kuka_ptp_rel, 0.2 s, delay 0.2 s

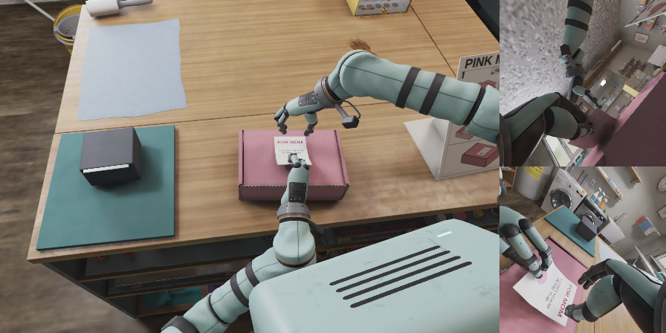R joints 101 52 -85 83 134 -58 -12, 576 -65 989, -1 -1 -100, 32 95 -1, 38, tips 13 14 105, 18 64 105, 3 65 105. L joints 31 4 -49 113 -38 -70 72, 501 -51 967, 86 -9 -50, -48 14 -86, 0, tips 13 -36 105, 18 -44 106, 3 -44 106. Torso joints 211. Base. Camera 105 112 1606, 53 -8 -84, -13 -99 1

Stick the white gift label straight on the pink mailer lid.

R: PTP_REL {A1 -1.67, A2 -0.54, A3 -0.12, A4 0.04, A5 -1.60, A6 1.54, A7 -0.68}
R: GRIP(37.9)
